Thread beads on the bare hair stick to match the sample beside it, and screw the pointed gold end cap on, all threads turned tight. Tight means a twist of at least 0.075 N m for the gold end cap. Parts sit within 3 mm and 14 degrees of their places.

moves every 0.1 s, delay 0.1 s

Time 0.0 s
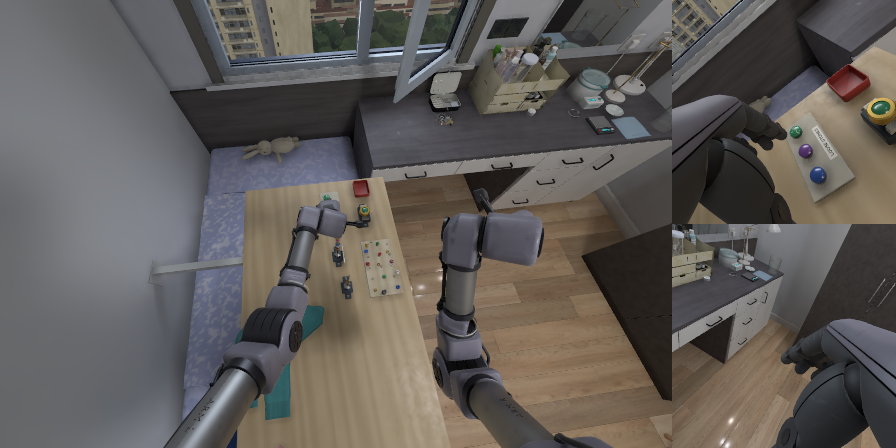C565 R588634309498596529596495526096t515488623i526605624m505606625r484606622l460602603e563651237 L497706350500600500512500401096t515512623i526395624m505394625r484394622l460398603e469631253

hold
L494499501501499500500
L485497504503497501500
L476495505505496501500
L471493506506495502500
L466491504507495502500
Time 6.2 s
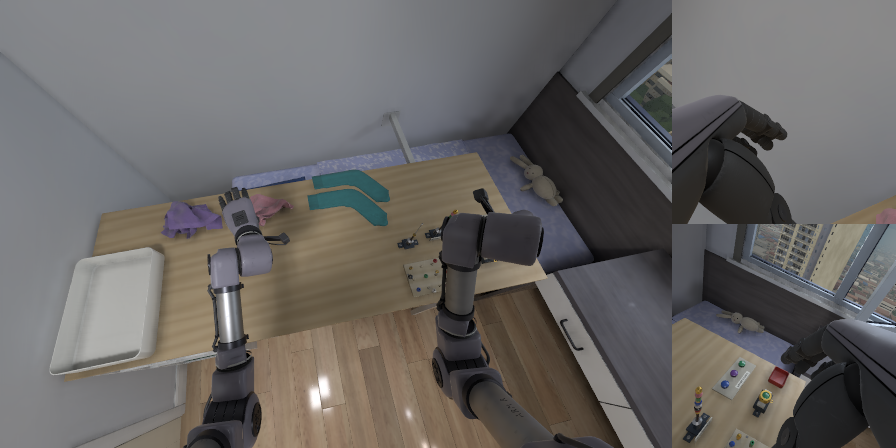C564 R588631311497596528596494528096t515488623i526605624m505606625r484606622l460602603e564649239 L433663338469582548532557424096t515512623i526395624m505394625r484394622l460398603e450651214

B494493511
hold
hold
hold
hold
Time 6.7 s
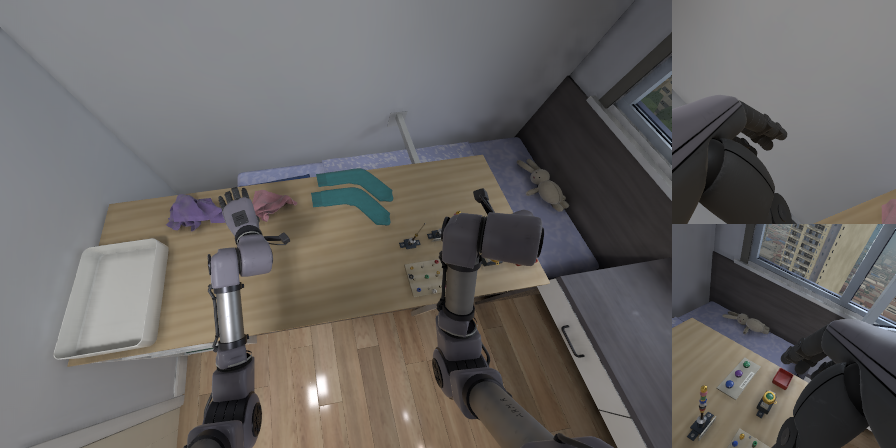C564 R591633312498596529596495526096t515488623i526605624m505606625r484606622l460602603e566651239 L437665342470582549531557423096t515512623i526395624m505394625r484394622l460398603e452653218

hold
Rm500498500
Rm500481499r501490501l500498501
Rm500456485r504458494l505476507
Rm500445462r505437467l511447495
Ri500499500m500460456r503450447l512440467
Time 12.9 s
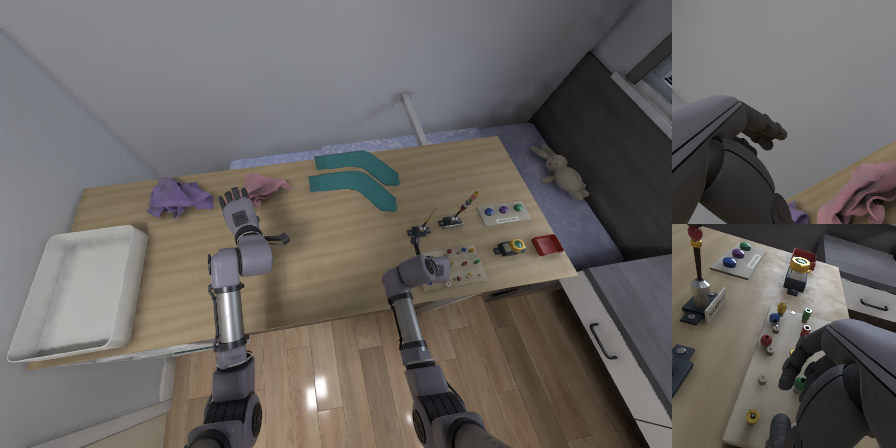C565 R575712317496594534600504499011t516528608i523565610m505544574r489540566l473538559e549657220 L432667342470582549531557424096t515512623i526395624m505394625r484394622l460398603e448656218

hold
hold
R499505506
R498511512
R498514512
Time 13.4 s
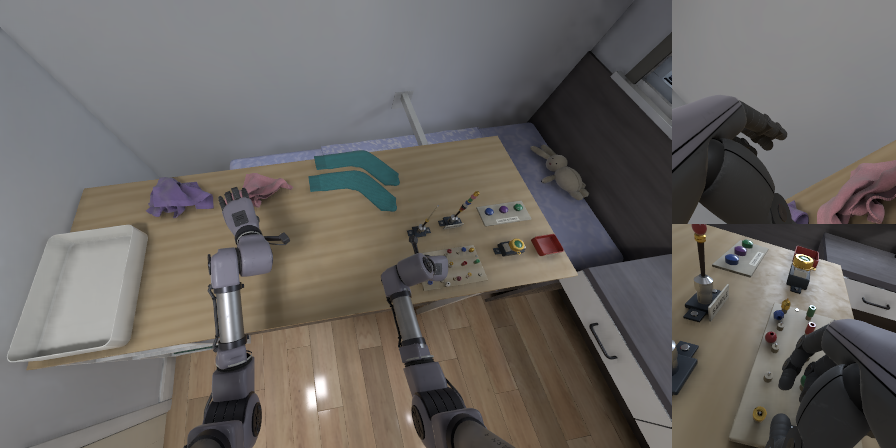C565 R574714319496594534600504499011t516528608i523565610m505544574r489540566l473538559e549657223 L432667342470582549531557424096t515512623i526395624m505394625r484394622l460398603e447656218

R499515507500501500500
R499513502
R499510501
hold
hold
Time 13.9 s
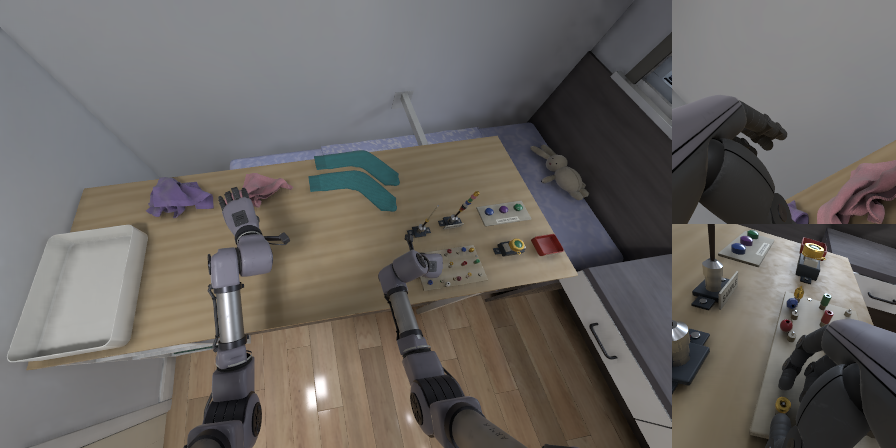C565 R574720321497594534600504498011t516528608i523565610m505544574r489540566l473538559e549656226 L432667342470582549531557424096t515512623i526395624m505394625r484394622l460398603e447656218

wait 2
Rt500502500i500498500
R500500499t500505500i500495500
hold
Ri500495500
Rt500502500i500495500
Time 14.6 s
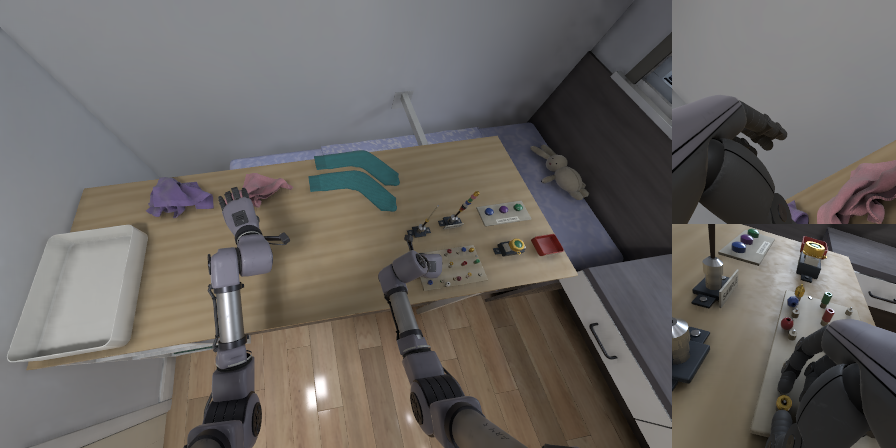C565 R574720321497594534600504498005t516532608i522560610m505544574r489540566l473538559e549656226 L432667342470582549531557424096t515512623i526395624m505394625r484394622l460398603e447656218

Ri500495500
Rt500498500i500499500
Rt500501499i500498498m500500499
Rt501505498i500496497m500500497r500500497l500500498
Rt501507497i500495497
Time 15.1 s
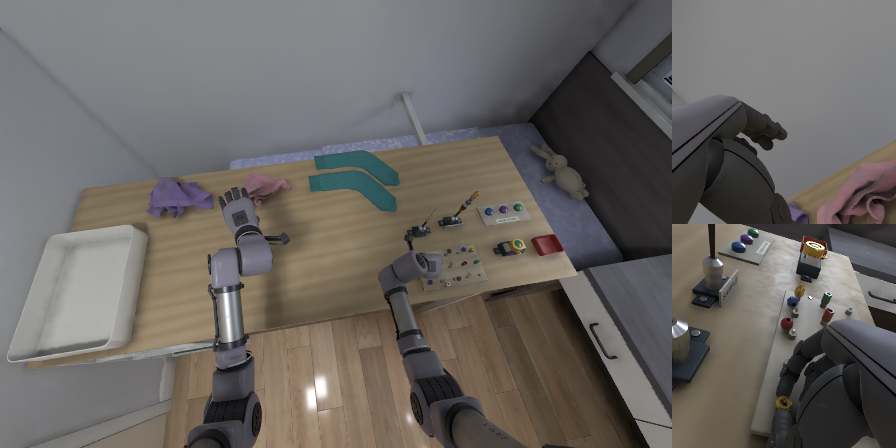C565 R574720321497594534600504498003t515532608i522557609m505544574r489540566l473538559e549656226 L432667342470582549531557424096t515512623i526395624m505394625r484394622l460398603e447656218

Rm500500497r500500497l500500497
Rt501506498i500494498m500500497r500500497
Rm500500497l500500498
Rm500500497r500500497l500500498
Rt501506498m500500497r500501497l500500498
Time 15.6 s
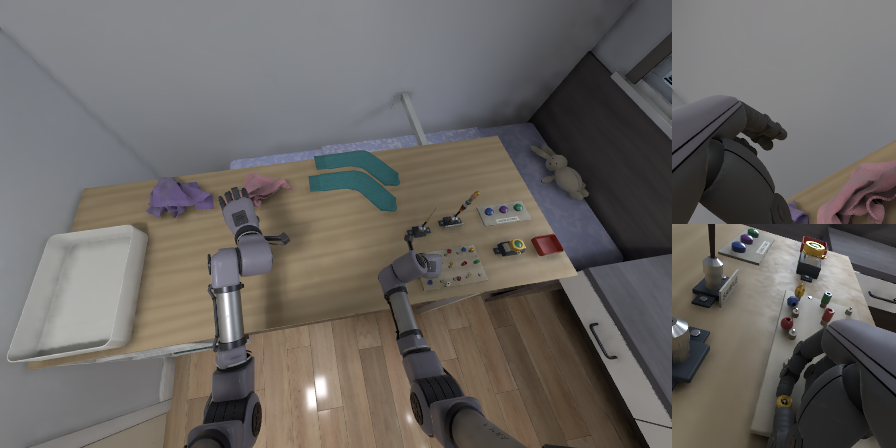C565 R574720321497594534600504498001t515534608i522556610m505544568r489540561l473538555e549656226 L432667342470582549531557424096t515512623i526395624m505394625r484394622l460398603e447656218

hold
Ri499494497m500500497r500501498l500501498
hold
R501496500
R500490500m500501498r500501499l500501499
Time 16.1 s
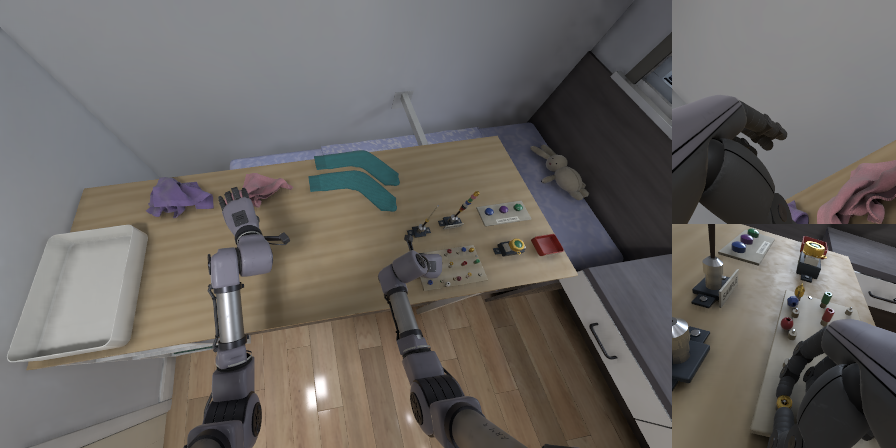C565 R574720321497594534600504498001t515534608i522556610m505544564r488541557l473539552e549656225 L432667342470582549531557424096t515512623i526395624m505394625r484394622l460398603e447656218

R500483500
R500476501500499500500
R501467504
R501459508500498500500
R501454512500498500500
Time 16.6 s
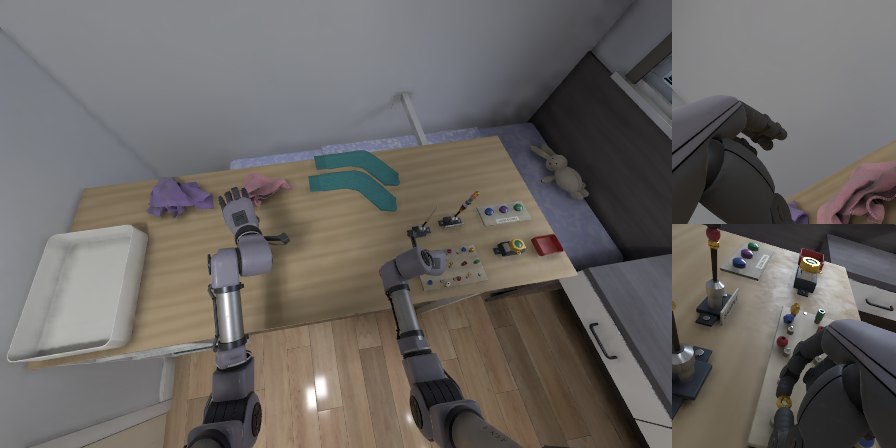C565 R574707322496594534600504499002t515534608i522556610m505545563r488542556l472539552e548656225 L432667342470582549531557424096t515512623i526395624m505394625r484394622l460398603e447656218

R502452515500497500500
R502451518500497500500
R503451519500497500500
R503452521500497499500
R503457525500497499500
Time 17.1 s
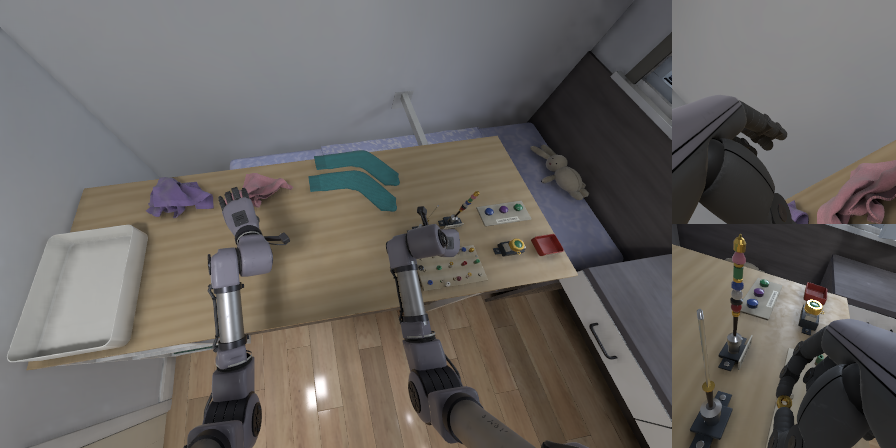C565 R575682330494594534600504505002t515534608i522556610m505545563r488542556l472539552e549655235 L432667342470582549531557424096t515512623i526395624m505394625r484394622l460398603e447656218

R503469530
R503481532500499500500
R503493528
R502500520
R501503510
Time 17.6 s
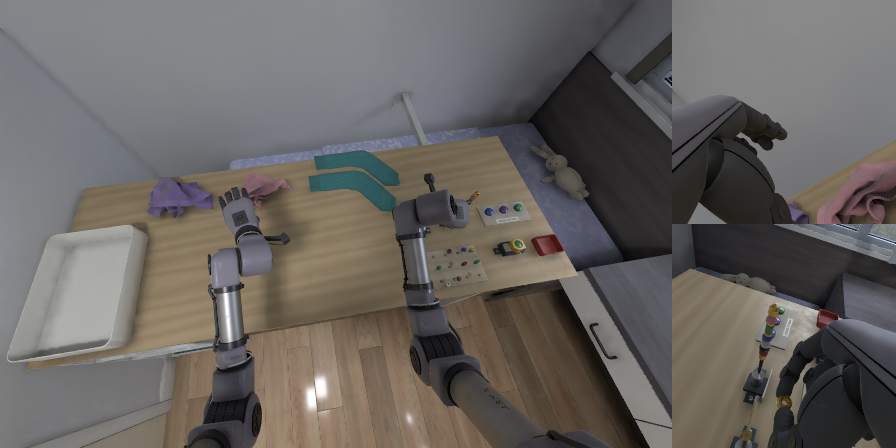C565 R576671345494594534600504507002t515534608i522556610m505545563r488542556l472539552e550650249 L432667342470582549531557424096t515512623i526395624m505394625r484394622l460398603e447656218

hold
hold
hold
R500500503
R499501505
R499501506
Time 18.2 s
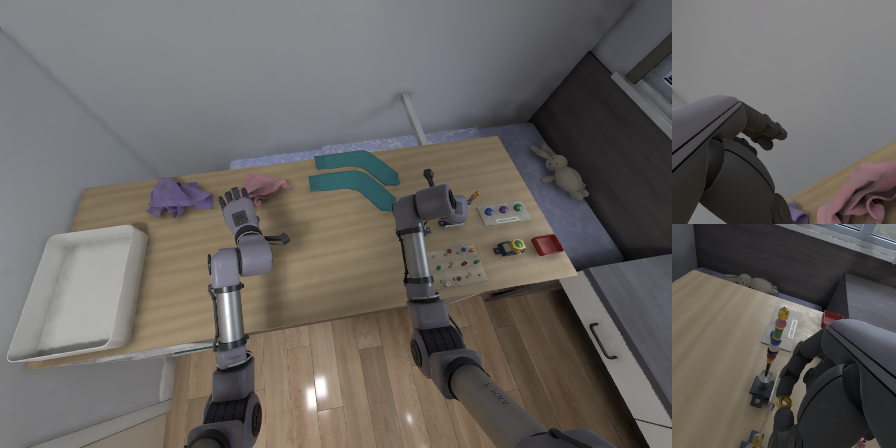C565 R576672347494594534600504507002t515534608i522556610m505545563r488542556l472539552e550649251 L432667342470582549531557424096t515512623i526395624m505394625r484394622l460398603e447656218

R499502504
R499504502
R499506500
R500508500
R500511500
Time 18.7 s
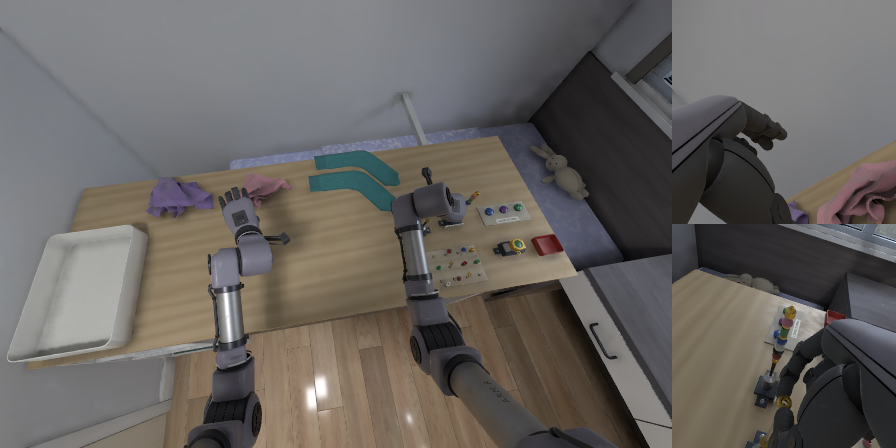C565 R576674349494594534600504507002t515534608i522556610m505545563r488542556l472539552e550649251 L432667342470582549531557424096t515512623i526395624m505394625r484394622l460398603e447656218

R500519500
R500525499
R500530499
R500531500
R500532500
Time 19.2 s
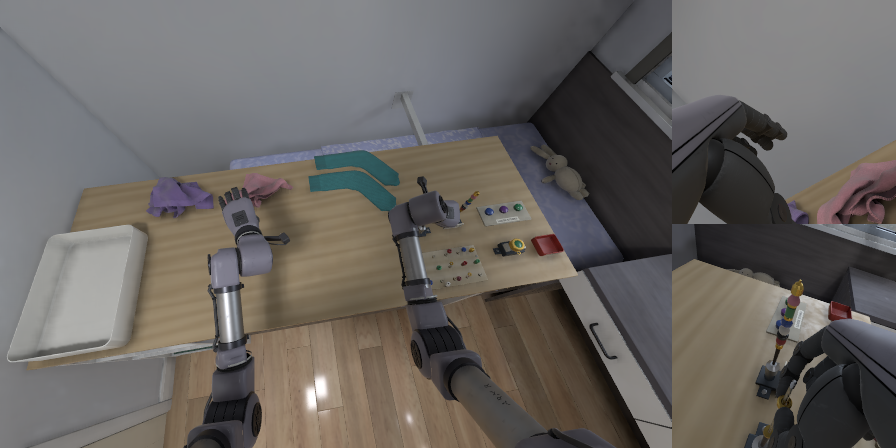C565 R576685349494594534600504507002t515534608i522556610m505545563r488542556l472539552e551650249 L432667342470582549531557424096t515512623i526395624m505394625r484394622l460398603e447656218

R500531500
R500526500
R500519500
R501510500
hold
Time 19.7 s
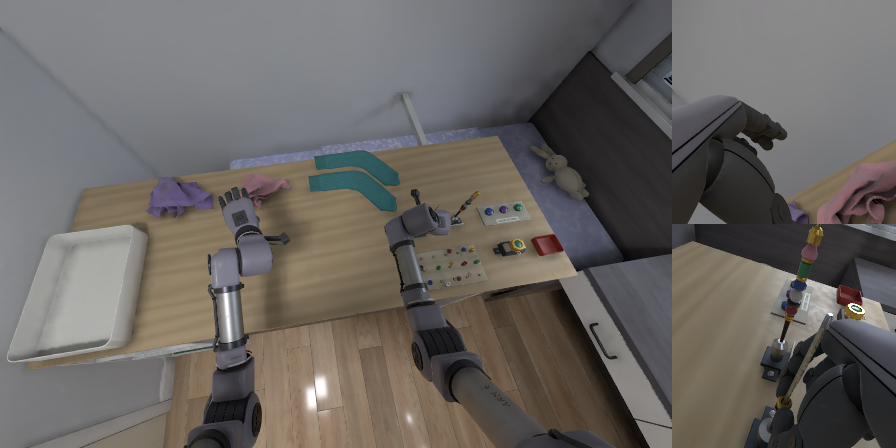C565 R576698349494594534600504507002t515533608i522555608m505545563r488542556l472539552e551650249 L432667342470582549531557424096t515512623i526395624m505394625r484394622l460398603e447656218

hold
hold
R499503499t503506499i500497501r500501499l500501499
Rt502499507i500508511m500500502r500501500
Rt499481516i502528519m500499505r500499503l500500501
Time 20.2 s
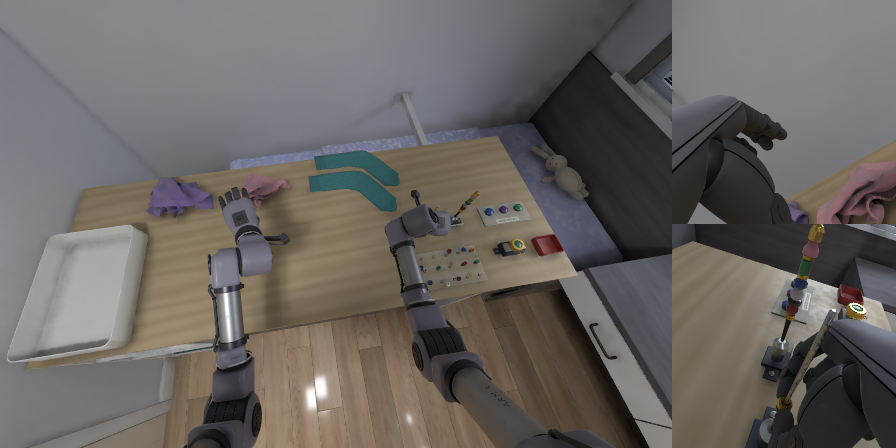C565 R576698349494594534600503507002t515532609i522554608m505545563r488543556l472540551e551650248 L432667342470582549531557424096t515512623i526395624m505394625r484394622l460398603e447656218

R499504499499500501500t498467514i504546517m500499509r500497506l500499504
Rt500464507i504543506m500499509r500499507l500499505
Rm500500506r500499506l500499505
Rt502487498i501508498m500500503r500500505l500499504
Rt500494499r500499503l500499504
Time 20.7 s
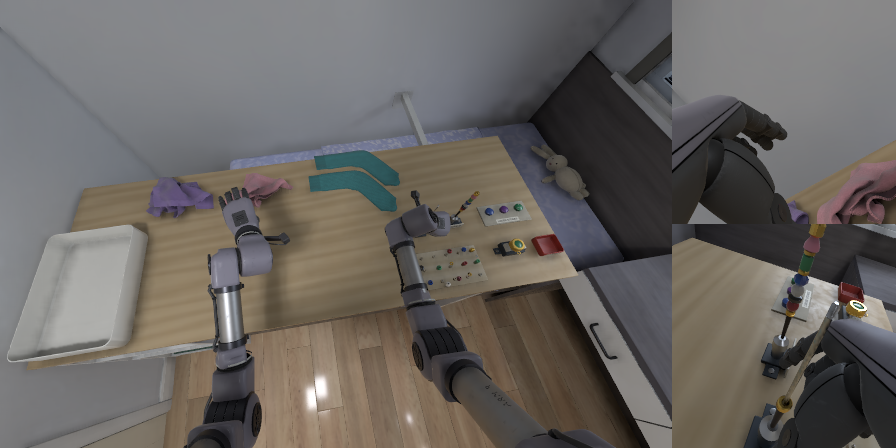C565 R576699349494594534600504507065t515493624i526603625m505543574r489541564l473539557e551650249 L432667342470582549531557424096t515512623i526395624m505394625r484394622l460398603e447656218

Rt500496499l500499502
hold
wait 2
R502500493t500508501i500495501
R504500486500501500500t500512501i499491501
R508501477501505500500t500513501i499489501
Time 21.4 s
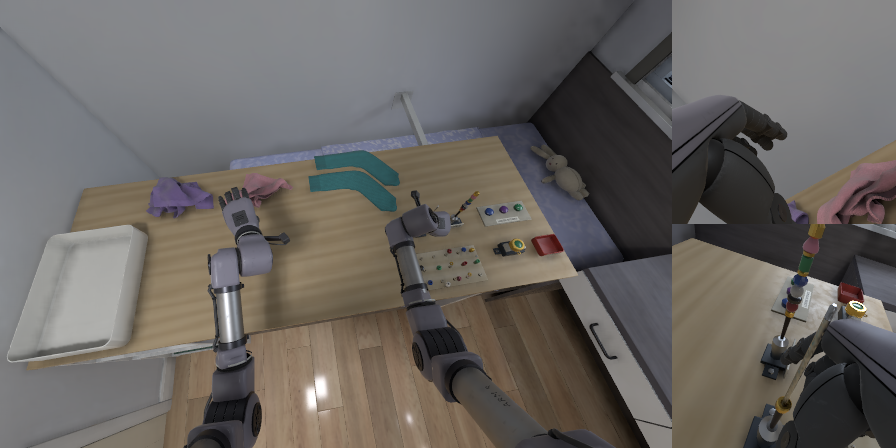C565 R577699347494594533600504507065t515493624i525601626m505543574r489540566l473538559e552651246 L432667342470582549531557424096t515512623i526395624m505394625r484394622l460398603e447656218

R511502474501510500500t500511500i499490500
R513503475501514500500t500511500i499490500
R513503479502516500500t500511500i499490500
R513503482502517500500t500511500i499490500
R512503484502517500500t500511500i499489500
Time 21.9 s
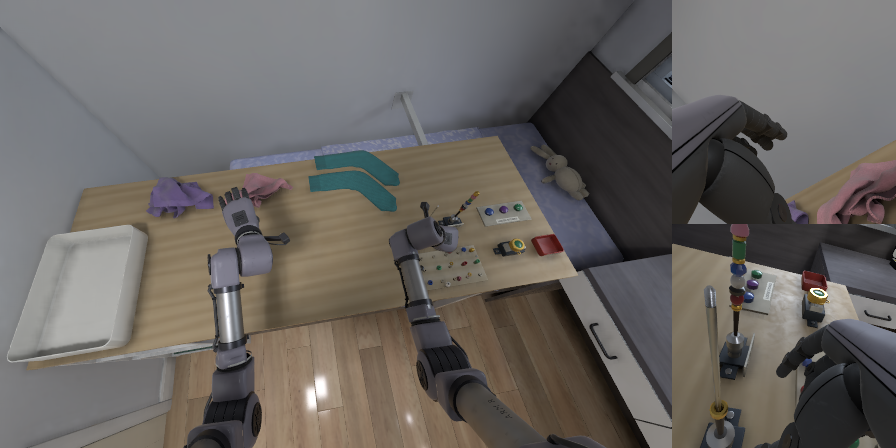C565 R583700335501593537599505486038t515511624i524584626m505543574r489540566l473538559e554654239 L432667342470582549531557424096t515512623i526395624m505394625r484394622l460398603e447656218

R512503485501517500500t500509500i499489500
R511504485501517500500t500508500i499489500
R511504485502517500500t500507500i500494500
R512504484502517500500t500502500i500495500
R514506484501517500500t500503500
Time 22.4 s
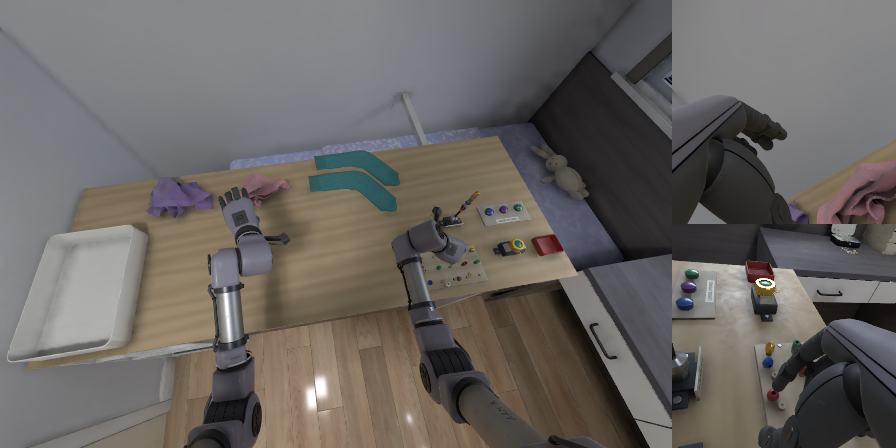C565 R589702327512592538590506457017t515524624i522569626m505543574r489540566l473538559e556654238 L432667342470582549531557424096t515512623i526395624m505394625r484394622l460398603e447656218

R514509485501517499500t500503499i499493498r500500499
R512514490501515499500t501513497i499486496m500500497r500500497l500500498
R509516494501511500500t500501500i500501500m500501500r500501500l500500501
R505510498501506500500m500500501r500500501l500500501
Rl500500501
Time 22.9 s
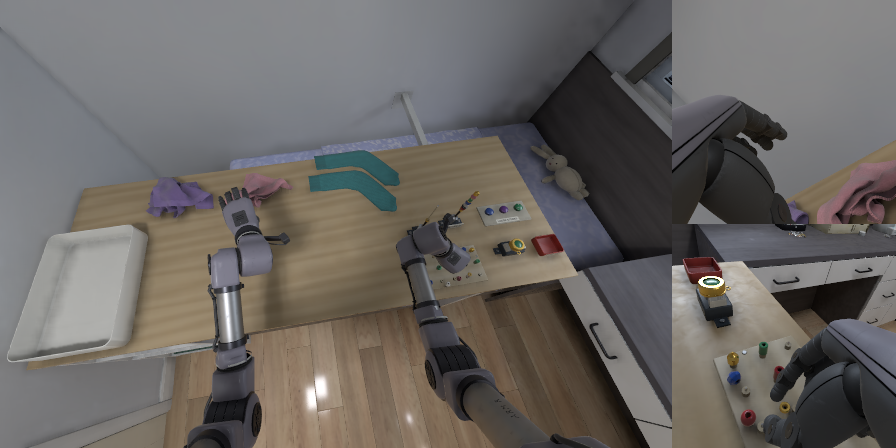C565 R596708321522591536576507436007t516530623i522562625m505544573r489540565l473538559e558653241 L432667342470582549531557424096t515512623i526395624m505394625r484394622l460398603e447656218

hold
hold
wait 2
R503505508
R507511514
R508515515
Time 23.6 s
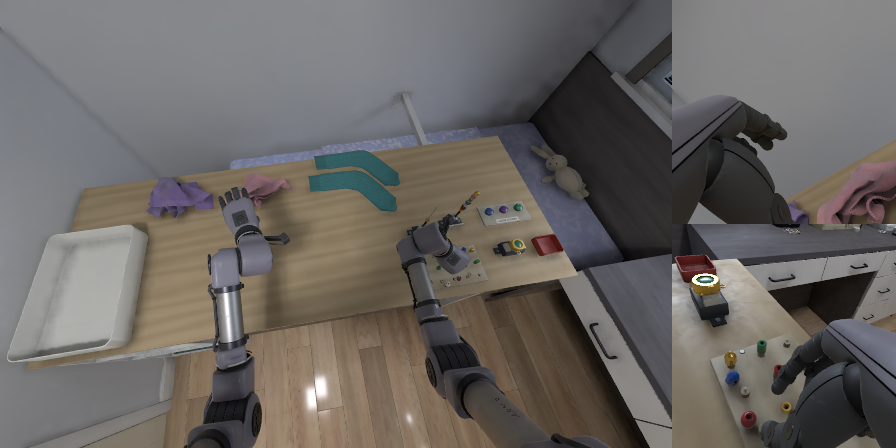C565 R597709323522591536576507435013t515527624i522567626m505543574r489540566l473538560e559652244 L432667342470582549531557424096t515512623i526395624m505394625r484394622l460398603e447656218

R505517510
R502515504
R501511501
hold
hold
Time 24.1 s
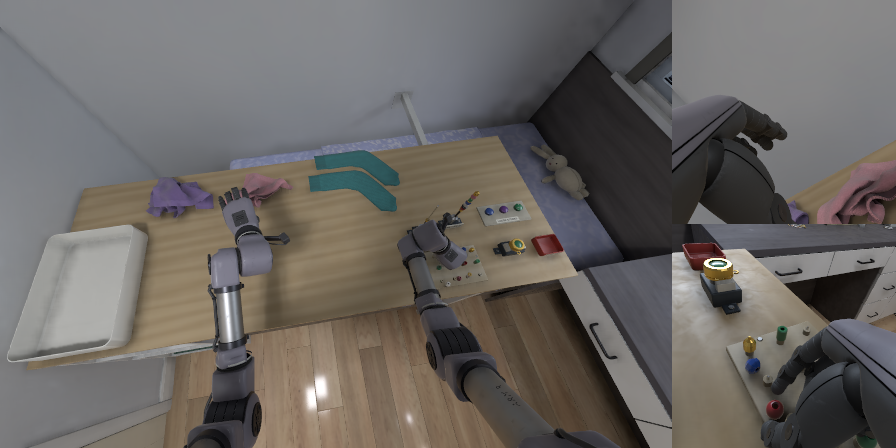C565 R599716327523591536576507435013t515527624i522567626m505543574r489540566l473538560e559650249 L432667342470582549531557424096t515512623i526395624m505394625r484394622l460398603e447656218

R500500500
hold
Rt500502500i500498500
Rt500505500i500495500
R500500499
Rt500504500i500495500
Rt500498500i500495500
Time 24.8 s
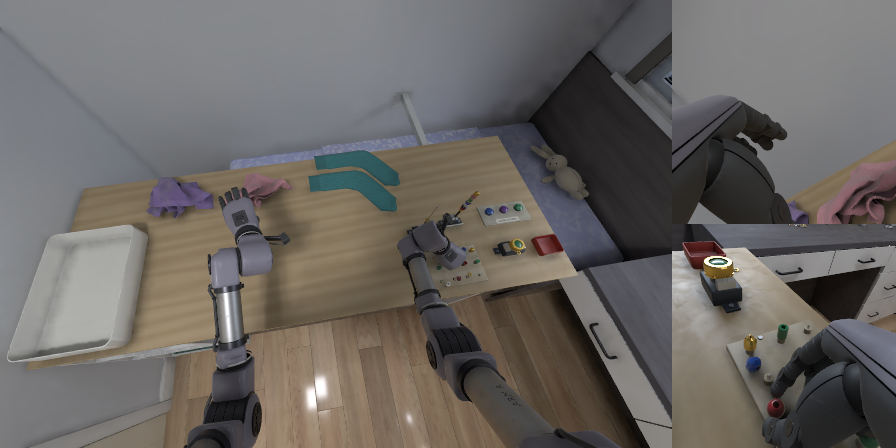C565 R599716327522591536576507435007t515531624i522562626m505543574r489540566l473538560e559650249 L432667342470582549531557424096t515512623i526395624m505394625r484394622l460398603e447656218

Ri499495500
Rt499500500i500499500
Rt500506499i500496498m500500499r500500499l500500499
Rt500507499m500500497r500500497l500500497
Ri500495499
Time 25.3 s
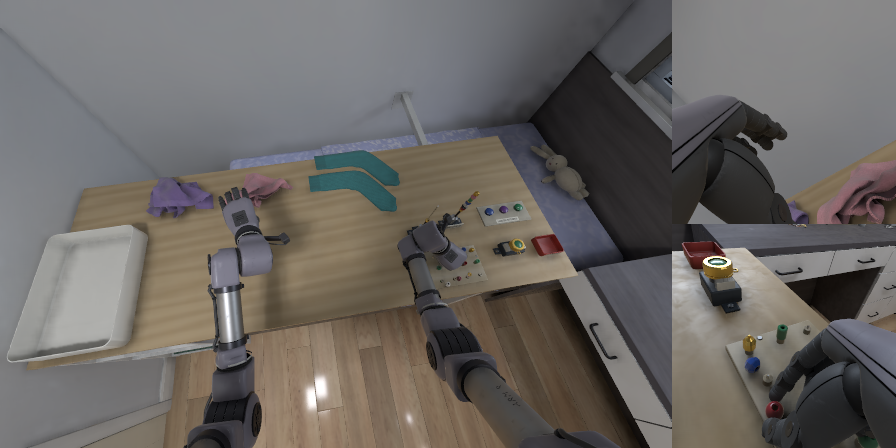C565 R599716327522591536576507435005t515531624i521558625m505543574r489540566l473538559e559650249 L432667342470582549531557424096t515512623i526395624m505394625r484394622l460398603e447656218

Ri500496499m500500497r500500497l500500497
Ri500495499m500500497r500500497
Rt501506499i500494498m500500497l500501498
Rm500500497r500501498
Rm500500497r500501498l500501498
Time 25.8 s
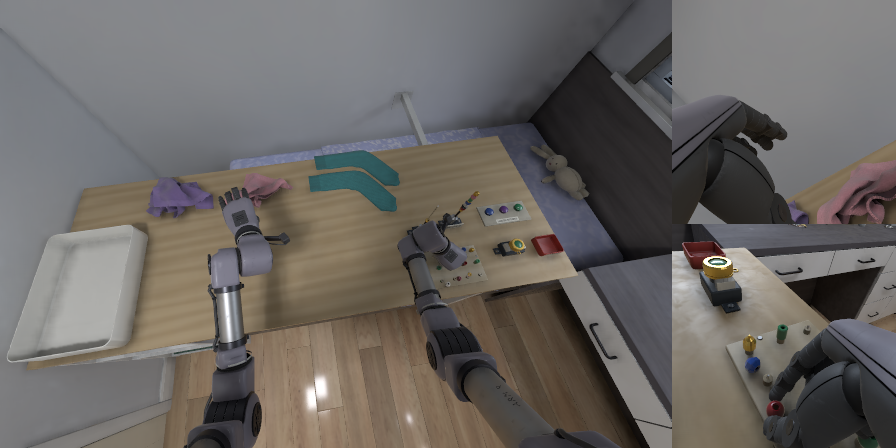C565 R599716327522591536576507435004t515531624i521558626m505543569r489540561l473538555e559650249 L432667342470582549531557424096t515512623i526395624m505394625r484394622l460398603e447656218

R500500500t501507498i500494498m500501498
R500496500m500501498r500501498
R500490500i500493498
R500481500500498500500m500500499l500501499
R499473501500495500500t501507498m500500499
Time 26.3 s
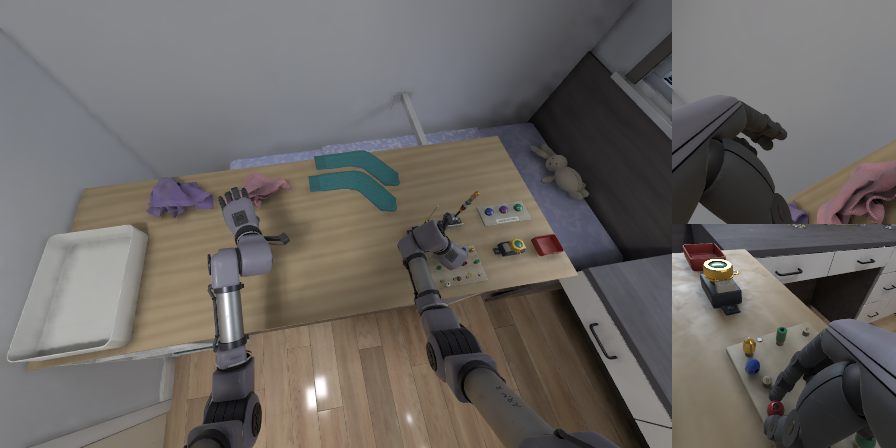C565 R598713327522591536576507436004t515532624i521558626m505544566r488542558l473539553e559651247 L432667342470582549531557424096t515512623i526395624m505394625r484394622l460398603e447656218

R497465503499490500500i499492497r500501499
R494459506500486500500t502509498i499491497m500500499l500500499
R492458508500483500500t502510498i499490496m500500498r500501498
R491462508500482500500t503511497i499489496
R490464508500481500500l500501499
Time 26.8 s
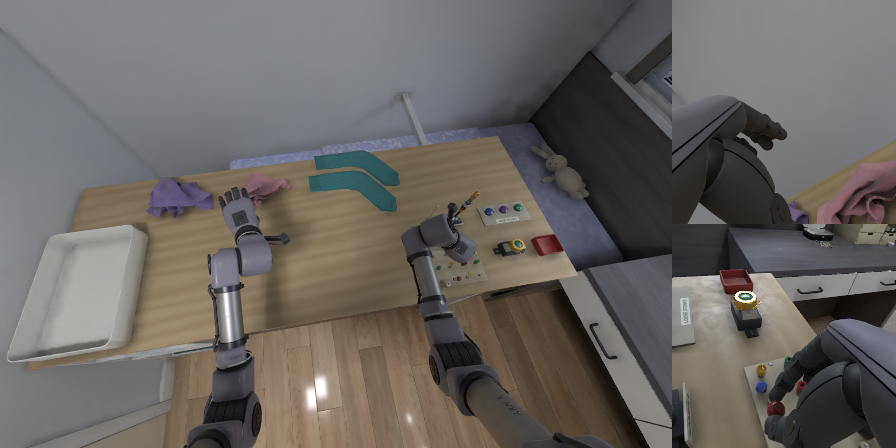C565 R595694329513591540589507454004t514532624i521557625m505544564r488543556l472540552e560653240 L432667342470582549531557424096t515512623i526395624m505394625r484394622l460398603e447656218

R491466508500481500500
R491465509501481500500m500501500
R491466510501481500500
R488464512500481500500
R484464514500481500500
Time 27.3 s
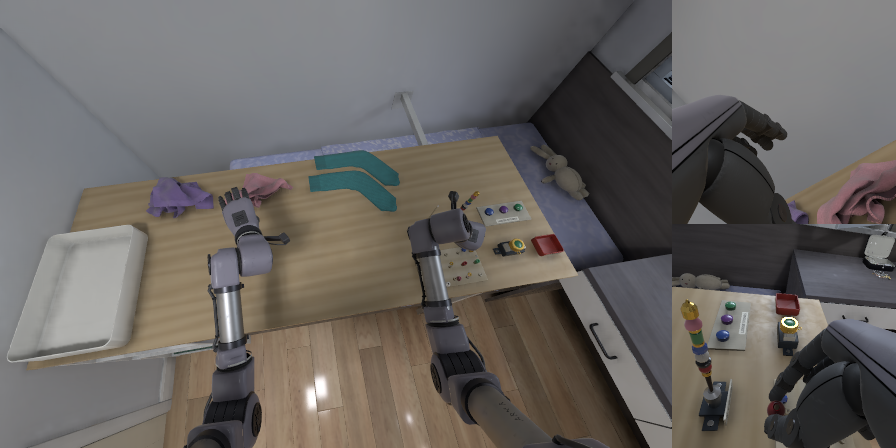C565 R590676334499591542599507487004t514533624i521558626m505545563r488543556l472541551e561654239 L432667342470582549531557424096t515512623i526395624m505394625r484394622l460398603e447656218

R478471518500484500500
R474480521500488500500
R476491520501493500500
R482499515
R490503507500500500500
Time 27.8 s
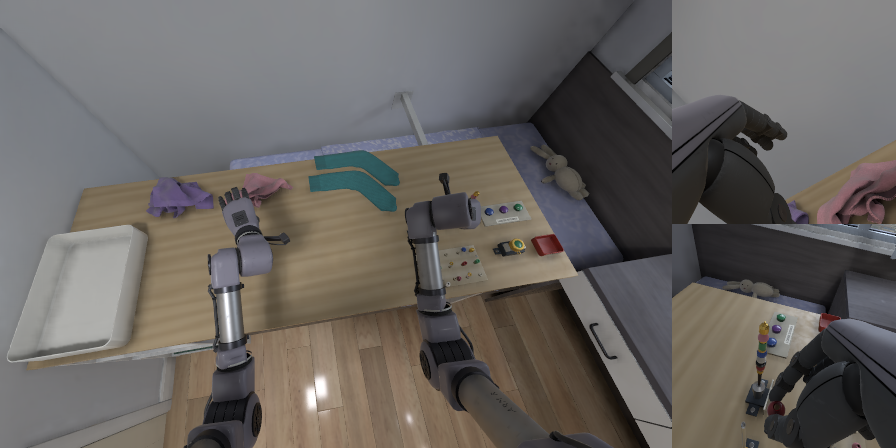C565 R578665343490591541599507508004t514533624i521558626m505545563r488543556l472541551e553652246 L432667342470582549531557424096t515512623i526395624m505394625r484394622l460398603e447656218

hold
hold
R501500500
hold
hold
R499501504
